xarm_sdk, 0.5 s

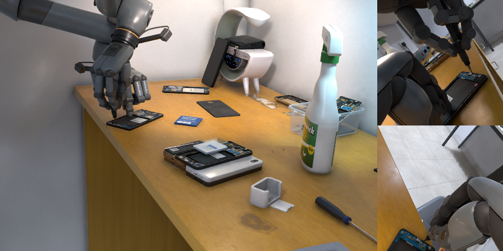R 480 -91 61, 1 0 -100, -91 -42 -1, 0, tips 21 40 122, 24 52 123, 6 56 124, -14 43 56. L 547 -53 16, 0 -47 -88, 1 88 -47, 0, tips 23 -44 81, 23 -38 119, 6 -44 75, -13 -40 67. Base. Camera 20 -1060 377, 54 78 -32, 83 -56 4
right.set_servo_cartesian([479.9, -91.5, 60.6, -179.5, -0.2, -65.3])
right.set_gripper_position(0)
right.move_thumb(20.7, 40.0, 122.0)
right.move_index(23.9, 51.7, 123.1)
right.move_middle(5.6, 55.9, 124.3)
right.move_ring(-13.6, 43.1, 56.3)
left.set_servo_cartesian([547.3, -53.1, 16.2, -151.9, 0.2, 179.6])
left.set_gripper_position(0)
left.move_thumb(23.5, -43.9, 80.7)
left.move_index(22.7, -37.8, 119.0)
left.move_middle(5.6, -43.7, 75.0)
left.move_ring(-13.1, -40.5, 66.6)
base.move(0.0, 0.0, 0.0)

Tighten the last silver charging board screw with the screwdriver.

right.set_servo_cartesian([480.5, -84.1, 57.3, -179.9, 0.2, -131.4])
right.move_thumb(19.7, 62.0, 112.0)
right.move_index(23.0, 42.9, 118.9)
right.move_middle(5.6, 40.0, 115.5)
right.move_ring(-13.5, 43.2, 56.3)
left.set_servo_cartesian([546.8, -52.6, 9.8, -152.1, 0.2, 179.5])
left.move_thumb(23.5, -43.9, 79.9)
left.move_index(22.8, -34.3, 117.1)
left.move_middle(5.6, -43.6, 75.6)
left.move_ring(-13.1, -40.5, 66.5)
